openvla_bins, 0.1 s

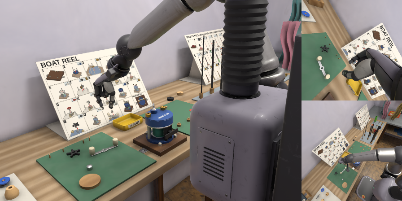R -139 11 798, 5 94 34, -85 -14 51, 15, tips 13 20 104, 13 59 106, 5 37 62, -9 34 56. Base. Camera 429, -5 -94 -35

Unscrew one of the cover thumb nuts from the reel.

139 125 130 128 135 131 46 128 128 128 128 128 128 128 128 128 128 128 128 128 128 128
